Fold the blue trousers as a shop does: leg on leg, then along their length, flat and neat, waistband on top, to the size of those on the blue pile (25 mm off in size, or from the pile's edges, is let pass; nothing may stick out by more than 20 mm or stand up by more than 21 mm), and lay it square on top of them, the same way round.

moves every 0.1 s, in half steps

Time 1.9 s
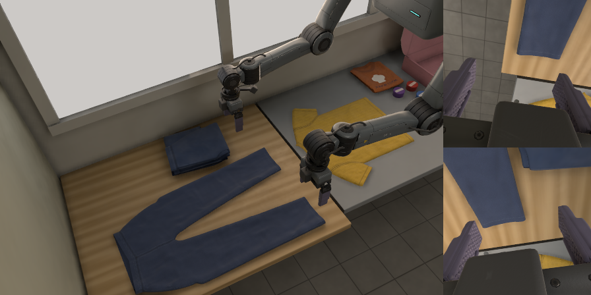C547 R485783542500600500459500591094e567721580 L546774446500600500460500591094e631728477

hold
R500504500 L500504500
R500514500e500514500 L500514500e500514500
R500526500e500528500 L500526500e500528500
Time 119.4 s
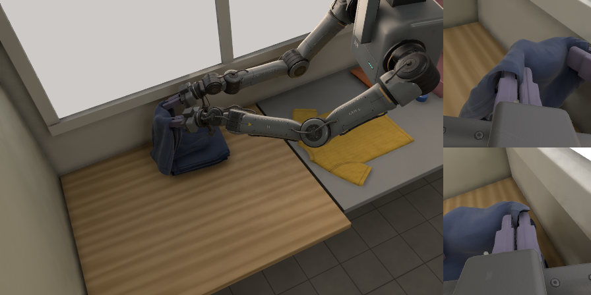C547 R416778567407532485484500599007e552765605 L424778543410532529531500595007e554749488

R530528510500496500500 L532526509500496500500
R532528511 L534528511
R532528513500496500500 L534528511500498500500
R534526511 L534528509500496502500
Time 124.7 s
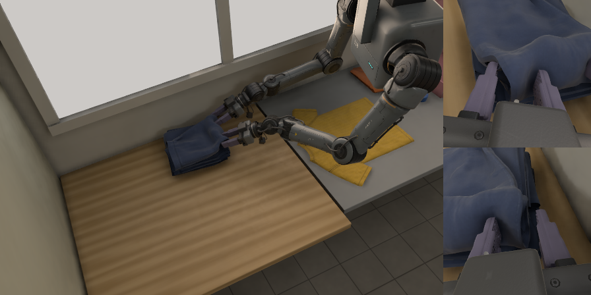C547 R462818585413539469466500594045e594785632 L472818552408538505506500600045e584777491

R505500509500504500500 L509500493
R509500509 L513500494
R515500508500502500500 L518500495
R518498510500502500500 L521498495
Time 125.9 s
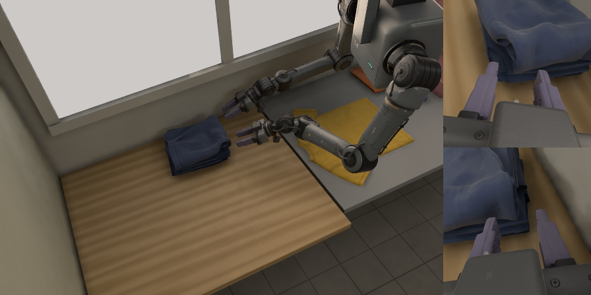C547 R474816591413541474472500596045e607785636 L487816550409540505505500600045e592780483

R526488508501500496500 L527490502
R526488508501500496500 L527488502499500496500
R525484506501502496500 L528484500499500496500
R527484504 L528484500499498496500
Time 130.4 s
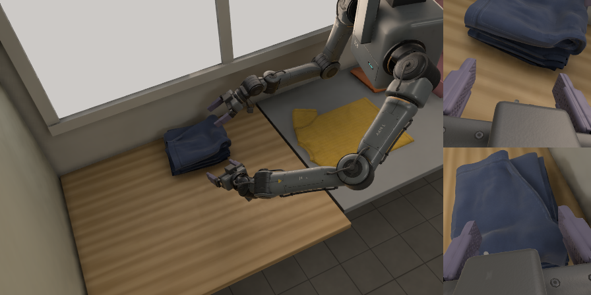C547 R462802572417549474470500595094e589785624 L468807505449540576583500556094e574748443

hold
R500504500
R500508500
R502510500500500498500
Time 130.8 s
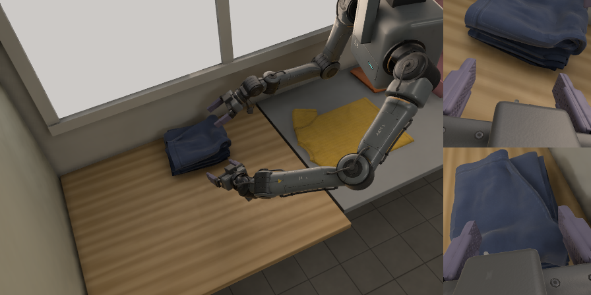C547 R462803572417549474470500595094e589785624 L468807505449540576583500556094e574748443

R502512500
R500512502
R500512502
R500512500
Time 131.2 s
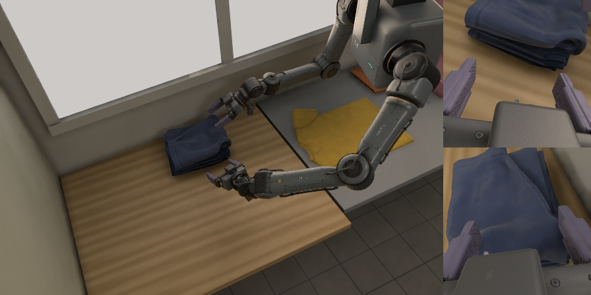C547 R462806572417550474470500595094e590785624 L468807505449540576583500556094e574748443

R500512500
R500510500
R500510500
R500512500
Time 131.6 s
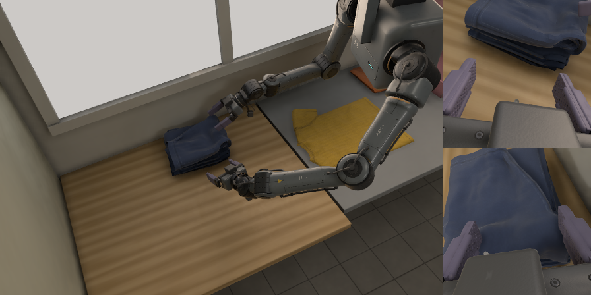C547 R462808572417550474470500595094e590785624 L468807505449540576583500556094e574748443

R500512500
R500510500
R500510500
R502512500
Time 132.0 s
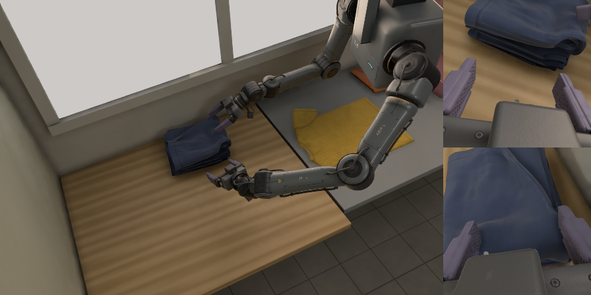C547 R462811572417550474470500595094e590785624 L468807505449540576583500556094e574748443

R502512500
R500512500
R500510500
R500510500
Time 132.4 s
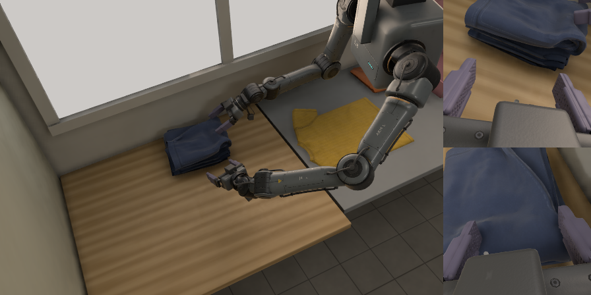C547 R462813572417550474470500595094e590785624 L468807505449540576583500556094e574748443

R500512502
R500512502
R500512500
R500512500
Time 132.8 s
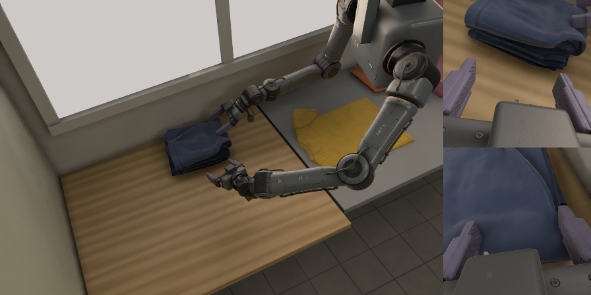C547 R462816572417550474470500595094e590785623 L468807505449540576583500556094e574748443

R500510500
R500510500
R500512500
R500512500
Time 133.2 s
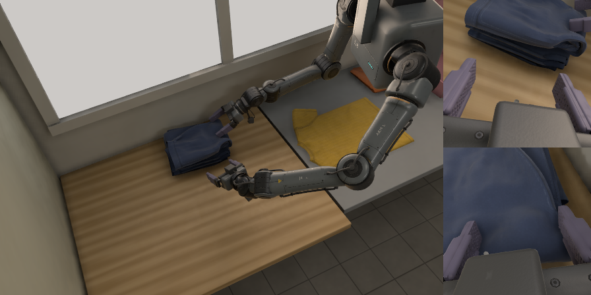C547 R462818572417550474470500595094e590785623 L468807505449540576583500556094e574748443

R500512500
R500512500
R500510500
R500510500
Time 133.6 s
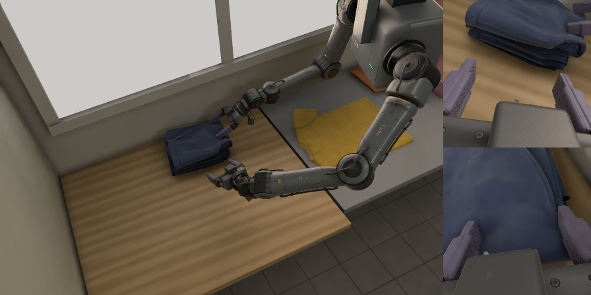C547 R462821572417550474470500595094e590785623 L468807505449540576583500556094e574748443

R500512500
R502514500
R502512500
hold
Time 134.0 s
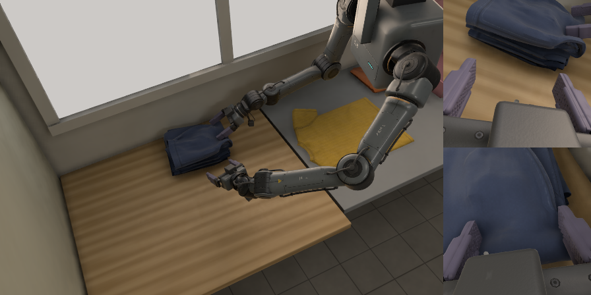C547 R462823572417550474470500595094e590785623 L468807505449540576583500556094e574748443

hold
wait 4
R500504500
R500508502502500500500
R500508502
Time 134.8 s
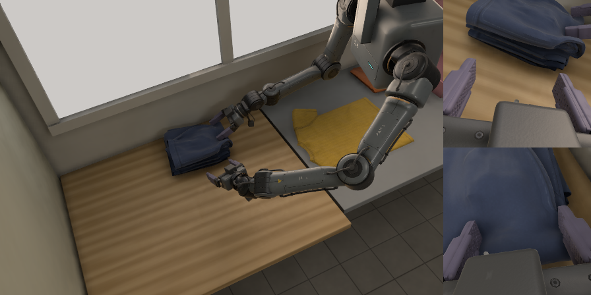C547 R462823572417550474470500595094e590785623 L468807505449540576583500556094e574748443

R500508500
R502508500
R502510500
R502510500
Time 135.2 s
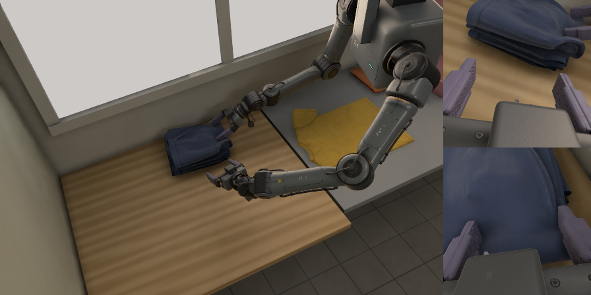C547 R462824573417550474470500595094e590785623 L468807505449540576583500556094e574748443

R502508500
R502508500
hold
hold
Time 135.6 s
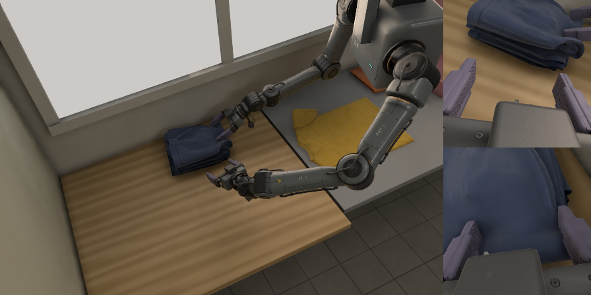C547 R462825573417549474470500595094e590785622 L468807505449540576583500556094e574748443

R502498500
R502492500
R502484500500502498500
R500476500
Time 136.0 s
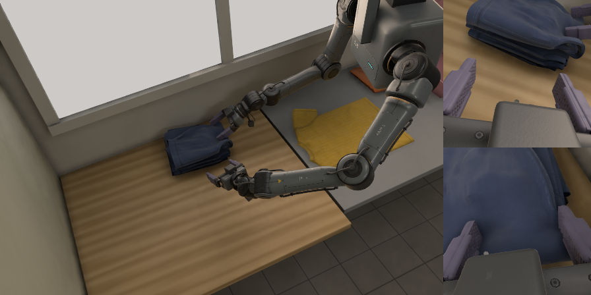C547 R462823573417550475470500596094e590785623 L468807505449540576583500556094e574748443

R500468498
R500464500
R500458500
R500456500
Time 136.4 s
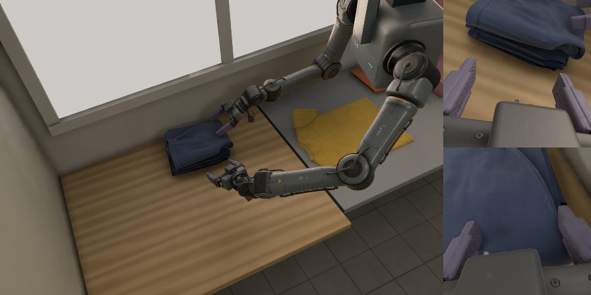C547 R462815572417550475471500596094e591785623 L468807505449540576583500556094e574748443

R500456500
R500458500
R498466500
R498474500
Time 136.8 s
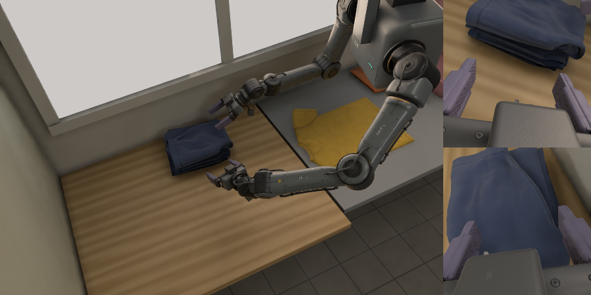C547 R462806572417550475471500596094e590785623 L468807505449540576583500556094e574748443

R500486500
hold
R500500500
hold
B500500501
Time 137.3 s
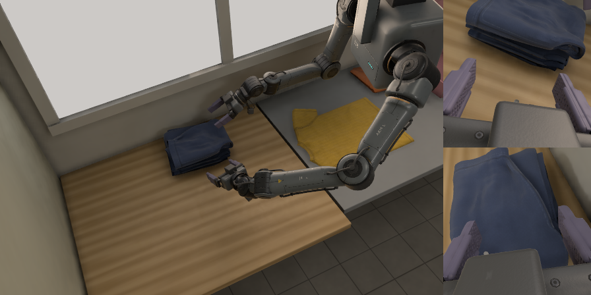C547 R462804572417550475471500596094e590785624 L468807505449540576583500556094e574748443

B500500510
B500500527
B500500545
B500500556
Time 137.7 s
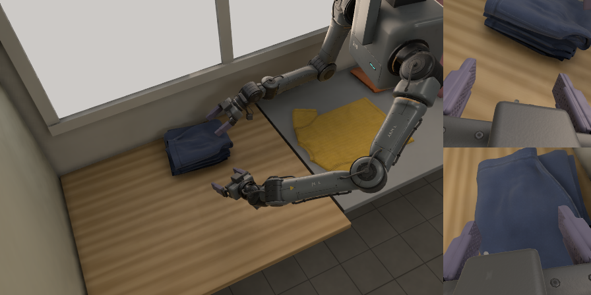C547 R461804556420550467461500592094e585785621 L474807490442541570577500564094e583748439

B500500558
B500500553
B500500542
B500500524
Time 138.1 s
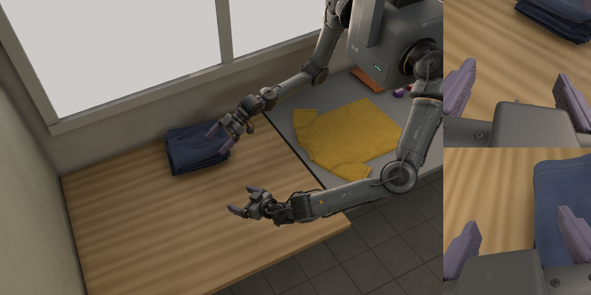C547 R463804532426550455448500586094e575785613 L486807468432541561567500574094e603748434

hold
hold
hold
hold
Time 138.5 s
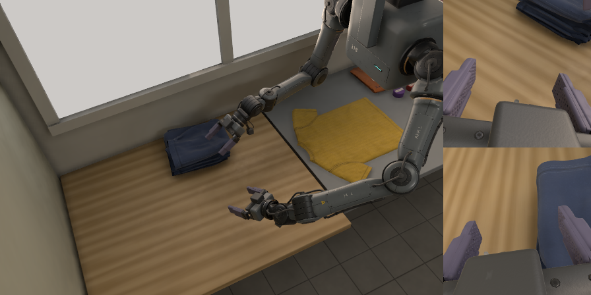C547 R463804532426550455448500586094e575785613 L486807468432540561567500574094e604748433

hold
R485498509502502498496 L500500500
R470496517503504494490
R458492520503506490500
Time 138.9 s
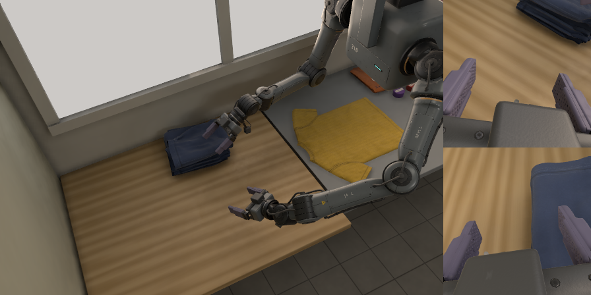C547 R459804534427553457450500587094e572785612 L486807468432540561567500575094e604748433

R451494523505508490482
R445494525505510488500
R439494526507512487485
R435496524507510487500
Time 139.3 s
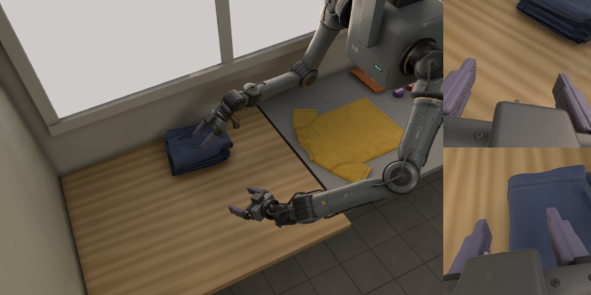C547 R446803539429561466457500590068e563782607 L486807468432540561567500575094e604748433

R432498521507510487491
R432498519505512486500
R432500517505512486492
R434506515505510486500
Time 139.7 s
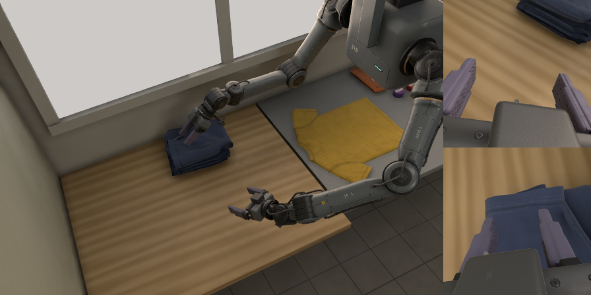C547 R431803543433570474464501593051e549774601 L486807468432540561567500575094e604748433

R437510512505508488493
R443514508505506490500
R449518505503506492496
R458518502503504494500
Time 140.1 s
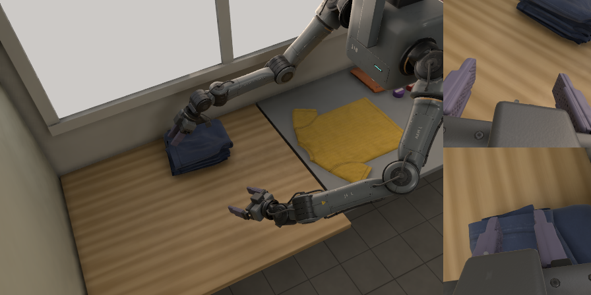C547 R419806545437575479469500595040e537764595 L486807468432540561567500575094e604748433

R468514501503504494500
R482508500
hold
hold
